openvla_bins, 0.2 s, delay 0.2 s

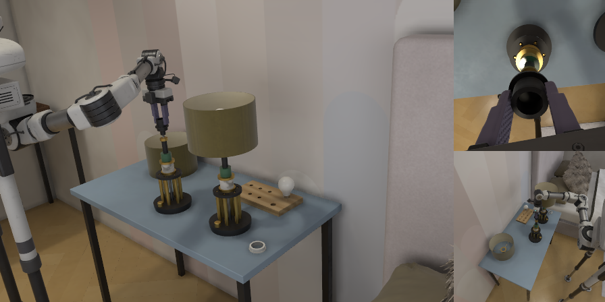R -239 -112 1637, 10 93 36, 79 15 -60, 37. Base. Camera 802, -8 -93 -35

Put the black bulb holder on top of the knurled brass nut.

129 128 128 137 204 158 71 128 128 128
